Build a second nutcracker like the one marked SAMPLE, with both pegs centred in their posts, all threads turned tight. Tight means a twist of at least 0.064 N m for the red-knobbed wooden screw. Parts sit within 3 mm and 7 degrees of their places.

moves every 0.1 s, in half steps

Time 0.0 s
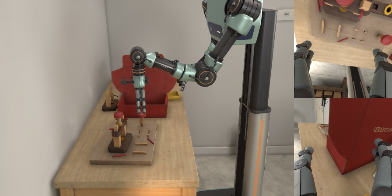C521 R538648699439507421422476558126t500425646i512574647m488574647e621582728 L489625563500600500493500600126t500575645i512426647m488426647e564592567

R503498499 L503498499
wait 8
L505498493500500504500t500499500i500501500m500501500
L518490469500498520500t500491500i500509500m500509500
L535482439497496538500t500488500i500512500m500512500
L552488411495492552500t500489500i500511500m500511500
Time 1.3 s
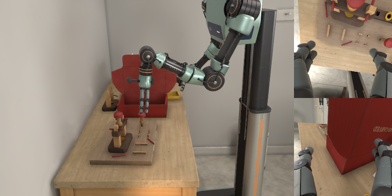C521 R537648699439507421422477558126t500425646i512574647m488574647e621582728 L493623555482598498490500600113t500566646i512436647m488436647e573597563

R504496495 L560498398493490556500t500491500i500511500m500511500
L563508390490490537500t500493500i500511500m500511500
L557514390491488511500t500494500i500511500m500511500
L553522388491486496500t500494500i500511500m500511500
L551530389491488492500t500494499i500511497m500511497
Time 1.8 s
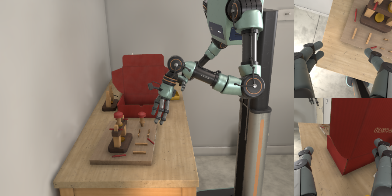C521 R538647698439507421422476558126t500425646i512574647m488574647e621582728 L508626526464592487480506598087t500555646i512451647m488451647e603597529

L549540397492490494500t500493499i500511493m500511493
L549548408494490499500t500492500i500512488m500512488
L533532445t500491498i500512486m500512486
Lt500491494i500504493m500504493
Lt500491492i500504495m500504495
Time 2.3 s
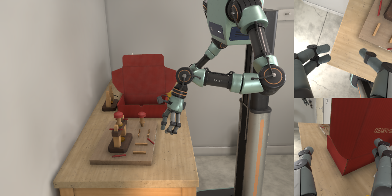C521 R538647698439507421422476558126t500425646i512574647m488574647e621582728 L516634510466592482475510596058t500542642i512467633m488467633e614585509

Lt500490488
Lt500490492i500501499m500501499
Lt500489498i500506497m500506497
Lt500501499i500500499m500500499
Lt500501496 B499500494
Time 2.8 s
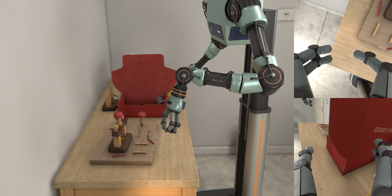C521 R538647698439507421422476558126t500425646i512574647m488574647e621582728 L515634511466592482475510596043t500531634i512471630m488471630e614585510

Lt500500499i500502500m500502500 B496500483
Lt500503500i500499500m500499500 B492499468
Lt500500499 B488499454
B485499442
B482500434
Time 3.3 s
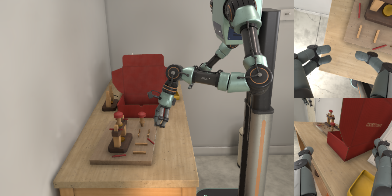C521 R556647710428507431431476569126t500425646i512574647m488574647e639582728 L505634528463592487490510599046t500532630i512470630m488470630e604585511

B481500427
B480500424
B481500425
B482500428
B484499435
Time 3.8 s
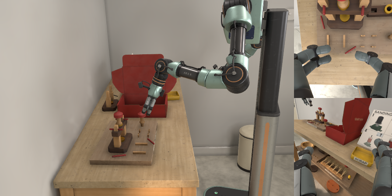C521 R592647724412507453452476585126t500425646i512574647m488574647e677582718 L495634562461592497516510598046t500532630i512469630m488469630e586585519

B486499445
B489499458
B493500471
B496500484
B500500491
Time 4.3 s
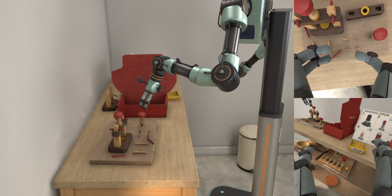C521 R609647726407507463463476590126t500425646i512574647m488574647e695582709 L493634577461592502528510596046t500532630i512469630m488469630e577585525

B505500485
B511499470
B516499454
B519498442
B521498434
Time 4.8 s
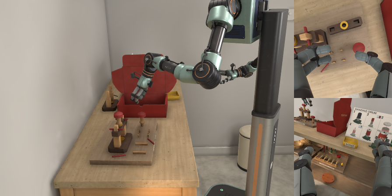C521 R619647733403507477476476594126t500425646i512574647m488574647e701582704 L482634602462592508542510590046t500532630i512469630m488469630e560585537

B523497428
B525497424
B524498426
B522498430
B521498436
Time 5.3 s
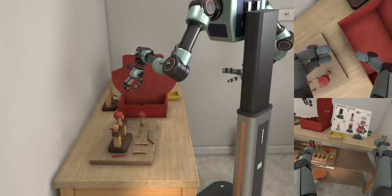C521 R639647741400507504502476597126t500425646i512574647m488574647e711582692 L473634651465592517564510576046t500532630i512469630m488469630e532585567

B518498446
B513499459
B508499473
hold
hold
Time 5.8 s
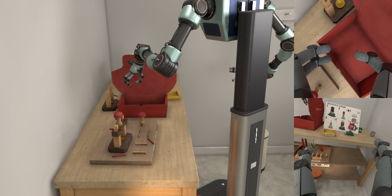C521 R649648743401507514512477596126t500425646i512574647m488574647e715582685 L474634671467592521572510569046t500532630i512469630m488469630e521585585

hold
L499500497500500500500
hold
hold
hold
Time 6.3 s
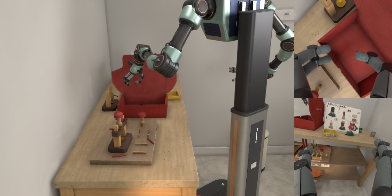C521 R648647743401507514512476596126t500425646i512574647m488574647e715582685 L474634671467592520572510569046t500532630i512469630m488469630e521585585

hold
hold
L464480508507484499500
L425466522512466497500
L401474531518454495500
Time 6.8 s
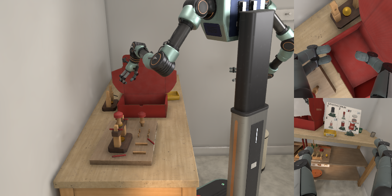C521 R649647743401507514512476596126t500425646i512574647m488574647e715582685 L464630674465592521560505580046t500532630i512469630m488469630e517584588

L391492535521446496500
L393510536524444495500
L393524534526444490500
L410540531526452481500
L428552525522462475500
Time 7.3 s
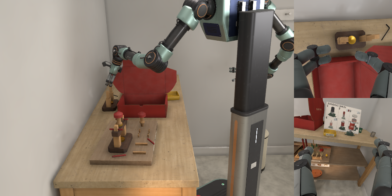C521 R648647743401507514512476596126t500425646i512574647m488574647e715582685 L437636683466591523517481597046t500532630i512469630m488469630e510585607

L454556519516474479500
L477554512510484487500
L496534505504492495500
hold
hold
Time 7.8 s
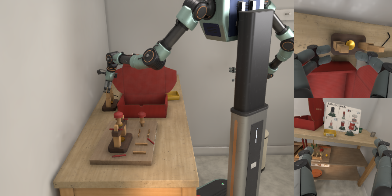C521 R648647743401507514512476596126t500425646i512574647m488574647e715582685 L433645685472592526504474597046t500532630i512469630m488469630e508584618

L502498496
hold
hold
L501498498
L502496496
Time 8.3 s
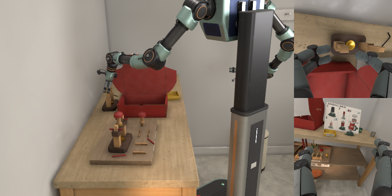C521 R648647743401507514512476596126t500425646i512574647m488574647e715582685 L432645685472592526504474597046t500532630i512469630m488469630e508584617

L502496496
hold
hold
L498528504
L498560510503502499500
L499574513
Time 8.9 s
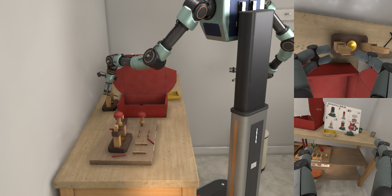C521 R648647743401507514512476596126t500425646i512574647m488574647e715582685 L432651686473592527505474596046t500532630i512469630m488469630e509585621

L498566510
L498552505
L501538503
L500526500
L500518500
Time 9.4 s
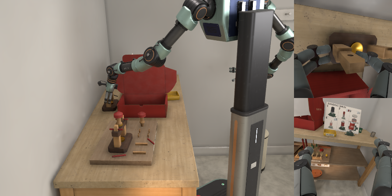C521 R648647743401507514512476596126t500425646i512574647m488574647e715582685 L431665688473592527505473596046t500532630i512469630m488469630e509584629

L500510500
hold
hold
hold
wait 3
L501496498
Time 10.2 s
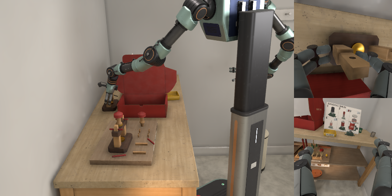C521 R648647743401507514512476596126t500425646i512574647m488574647e715582685 L431666688473592527505473596046t500532630i512469630m488469630e509583631

hold
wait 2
Lt500497500i500505501m500505501
hold
hold
Lt500495500i500505500m500505500
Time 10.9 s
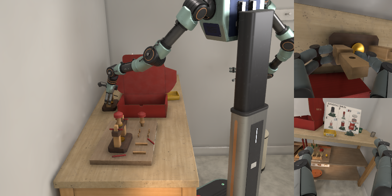C521 R648647743401507514512476596126t500425646i512574647m488574647e715582685 L431666688473592527505473596039t500530630i512473631m488473631e509583631

Li500505500m500505500
Lt500496500i500505500m500505500
Lt500497500i500505500m500505500
Lt500497500i500505500m500500499
Lt500501499i500505499
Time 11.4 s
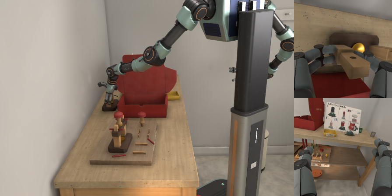C521 R648647743401507514512476596126t500425646i512574647m488574647e715582685 L431666688473592527505473596030t500525630i512479631m488477631e509583630

Lt500498498i500503498m500504498
Lt500491494i500508495m500510496
Lt500483491i500513493m500515494
L503492499t500483491i500514493m500514494
L503484499t500482491i500514493m500515493
L497474492i500515493m500516493
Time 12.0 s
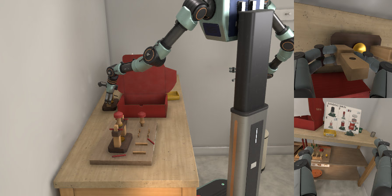C521 R648647743401507514512476596126t500425646i512574647m488574647e715582685 L432665688473593526505474596027t500523629i512480631m488479630e509584630

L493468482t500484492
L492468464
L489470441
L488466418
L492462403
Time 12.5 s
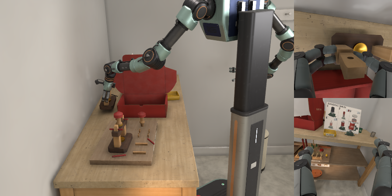C521 R648647743401507514512476596126t500425646i512574647m488574647e715582685 L429658677472592526505474596026t500523629i512481631m488480631e508584616

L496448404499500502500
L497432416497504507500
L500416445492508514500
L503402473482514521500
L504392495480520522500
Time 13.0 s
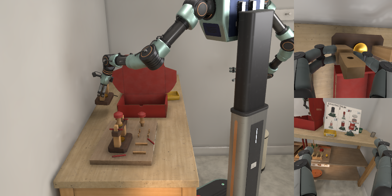C521 R648647743401507514512476596126t500425646i512574647m488574647e715582685 L428640658465591521513483598025t500523629i512481630m488480630e505575591

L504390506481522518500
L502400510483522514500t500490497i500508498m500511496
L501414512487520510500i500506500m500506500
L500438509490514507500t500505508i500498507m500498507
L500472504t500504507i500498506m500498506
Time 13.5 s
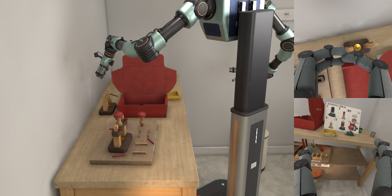C521 R648647743401507514512476596126t500425646i512574647m488574647e715582685 L428616661457589515531499595000t500506624i512497626m488496626e499565587

Lt500501506i500499505m500500505
Lt500497503
L503498499t500501501i500496501m500496501
L511506505500498500500t500511500i500487500m500487500
L524520515503494499500t500520500i500480500m500480500
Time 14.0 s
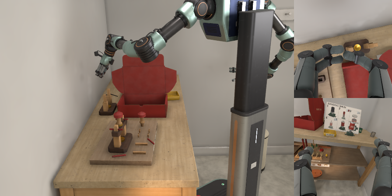C521 R648647743401507514512476596126t500425646i512574647m488574647e715582685 L428616661456589515531500595000t500509630i512493631m488494631e499566588

L535550524504486495500t500521500i500482500m500482500
L542584529505480493500t500515500i500484500m500484500
L537602529501478494500
L529602528495478496500
L516588522493482497500
